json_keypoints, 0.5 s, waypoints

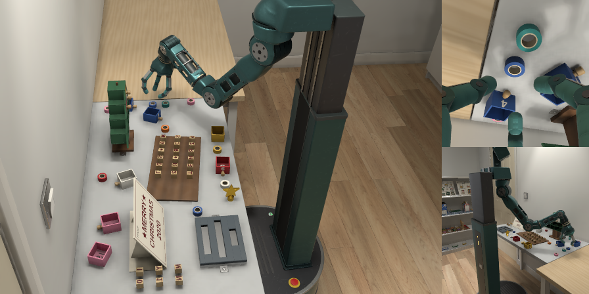R 426 -394 74, 35 11 -93, 19 97 18, 50, tips 0 -33 153, 29 17 152, -28 16 152. Base. Camera 509 1327 1228, -16 -75 -64, -98 18 4
{"arm": {"points": [383.9, -407.8, 185.5, 419.1, -428.0, 67.3, 432.1, -360.9, 80.2], "thumb": [0.0, -33.5, 152.6], "index": [28.6, 16.5, 152.0], "middle": [-28.4, 16.4, 152.2]}, "base": [0.0, 0.0, 0.000]}

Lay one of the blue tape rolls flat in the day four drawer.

{"arm": {"points": [389.9, -408.1, 171.6, 424.8, -429.4, 53.5, 438.2, -361.7, 66.0], "thumb": [0.0, -34.1, 152.7], "index": [28.7, 17.1, 152.1], "middle": [-28.5, 17.0, 152.3]}, "base": [0.1, 0.0, 0.000]}
